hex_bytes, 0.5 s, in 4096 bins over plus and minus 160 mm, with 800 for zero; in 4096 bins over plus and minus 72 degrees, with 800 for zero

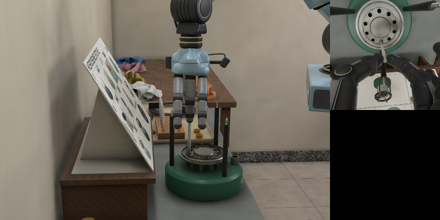R 66 356 1163, 0 100 -7, -5 -7 -100, 3, tips 0 -14 176, 30 95 175, 0 12 178, -30 95 175. Base. Camera 1369, 0 29 96, 100 0 0

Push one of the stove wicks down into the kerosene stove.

7F77BAAFE800800800FFF800800800800800800800800800800800800800800800
